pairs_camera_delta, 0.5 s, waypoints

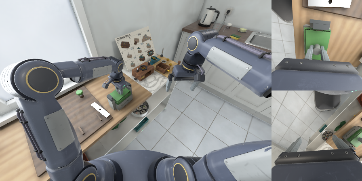R 213 -10 507, 0 66 75, -100 2 -2, 110. L -108 4 697, -2 58 81, -74 -55 38, 25. Base. Camera 641, 0 -66 -76

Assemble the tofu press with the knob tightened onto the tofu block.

R: position x=+0 y=+0 z=+0 rotation rx=+0.1 ry=+0.0 rz=+0.0 | L: position x=-1 y=+8 z=+8 rotation rx=-4.6 ry=+0.7 rz=-0.5 grip=-25 | base forward=+0 left=+0 turn_left=+0.0
